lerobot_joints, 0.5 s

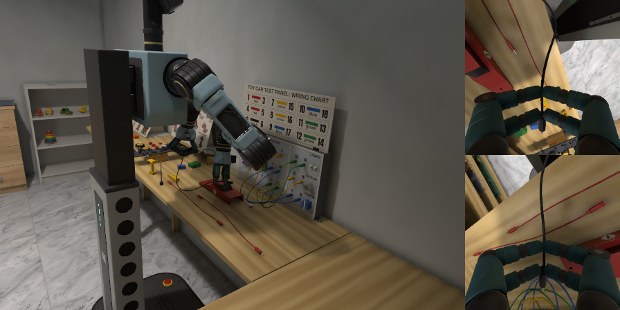R joints 33 36 -75 120 51 -105 16, 255 -121 104, -21 -17 -96, 46 85 -25, 0, tips 19 -6 110, 19 7 110, -19 9 108, -19 -10 108. L joints 51 33 -91 137 59 -103 79, 202 86 169, -11 11 -99, -91 40 14, 0, tips 19 7 109, 19 -7 109, -19 -9 109, -19 9 109. Torso joints 759. Base. Camera -374 -1023 593, 57 76 -31, 80 -59 5
{"right_j1.pos": 33.4, "right_j2.pos": 35.8, "right_j3.pos": -74.6, "right_j4.pos": 119.6, "right_j5.pos": 51.0, "right_j6.pos": -105.3, "right_j7.pos": 16.5, "right_grip.pos": 0, "right_thumb_x.pos": 18.6, "right_thumb_y.pos": -5.8, "right_thumb_z.pos": 109.7, "right_index_x.pos": 18.6, "right_index_y.pos": 7.5, "right_index_z.pos": 109.6, "right_middle_x.pos": -18.6, "right_middle_y.pos": 9.2, "right_middle_z.pos": 108.4, "right_ring_x.pos": -18.6, "right_ring_y.pos": -9.6, "right_ring_z.pos": 108.3, "left_j1.pos": 51.4, "left_j2.pos": 33.4, "left_j3.pos": -91.3, "left_j4.pos": 137.1, "left_j5.pos": 58.7, "left_j6.pos": -102.8, "left_j7.pos": 78.5, "left_grip.pos": 0, "left_thumb_x.pos": 18.6, "left_thumb_y.pos": 6.6, "left_thumb_z.pos": 108.9, "left_index_x.pos": 18.6, "left_index_y.pos": -7.2, "left_index_z.pos": 109.0, "left_middle_x.pos": -18.6, "left_middle_y.pos": -9.2, "left_middle_z.pos": 109.1, "left_ring_x.pos": -18.6, "left_ring_y.pos": 8.8, "left_ring_z.pos": 109.0, "t1.pos": 758.5, "forward.pos": 0.0, "left.pos": 0.0, "turn_left.pos": 0.0}

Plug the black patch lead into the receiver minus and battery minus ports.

{"right_j1.pos": 45.4, "right_j2.pos": 21.0, "right_j3.pos": -83.8, "right_j4.pos": 99.8, "right_j5.pos": 45.0, "right_j6.pos": -101.9, "right_j7.pos": -10.0, "right_grip.pos": 0, "right_thumb_x.pos": 18.6, "right_thumb_y.pos": -3.0, "right_thumb_z.pos": 107.9, "right_index_x.pos": 18.6, "right_index_y.pos": 3.1, "right_index_z.pos": 106.8, "right_middle_x.pos": -18.6, "right_middle_y.pos": 7.0, "right_middle_z.pos": 107.2, "right_ring_x.pos": -18.6, "right_ring_y.pos": -7.3, "right_ring_z.pos": 107.2, "left_j1.pos": 58.8, "left_j2.pos": 32.5, "left_j3.pos": -88.3, "left_j4.pos": 136.8, "left_j5.pos": 63.2, "left_j6.pos": -100.2, "left_j7.pos": 75.8, "left_grip.pos": 0, "left_thumb_x.pos": 18.6, "left_thumb_y.pos": 5.1, "left_thumb_z.pos": 107.9, "left_index_x.pos": 18.6, "left_index_y.pos": -4.2, "left_index_z.pos": 106.8, "left_middle_x.pos": -18.6, "left_middle_y.pos": -5.9, "left_middle_z.pos": 107.2, "left_ring_x.pos": -18.6, "left_ring_y.pos": 5.7, "left_ring_z.pos": 107.2, "t1.pos": 757.6, "forward.pos": 0.0, "left.pos": -0.1, "turn_left.pos": 0.0}
